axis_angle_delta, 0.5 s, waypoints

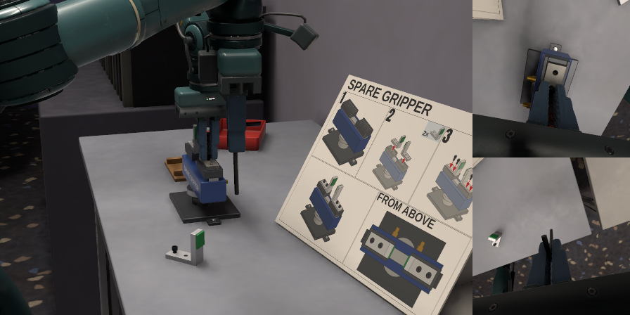R 390 -362 271, 1 0 -100, -17 -99 0, 5. L 452 34 127, 1 0 -100, -100 1 -1, 9. Base. Camera 144 -1207 541, 27 91 -31, 96 -28 0

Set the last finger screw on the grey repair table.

right position: 0.0 0.0 0.0; gripper: 0.0
left position: -0.3 -0.5 7.7; rotation: -0.02 -0.05 -1.00 3.5; gripper: 0.0
base: 0.0 0.0 0.0
